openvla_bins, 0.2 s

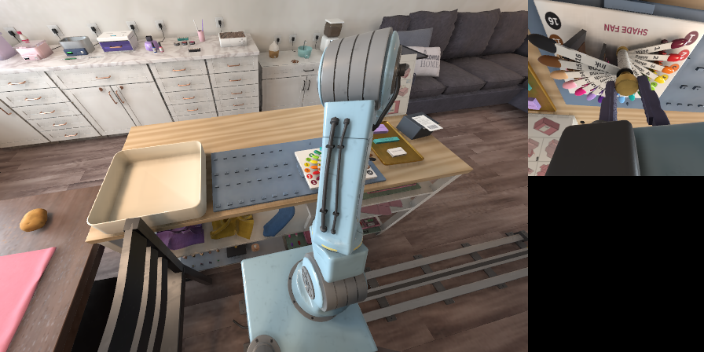R 324 -98 684, 0 62 79, -86 40 -31, 28. Camera 608, 0 -62 -78

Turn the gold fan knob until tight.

129 132 125 128 183 200 0
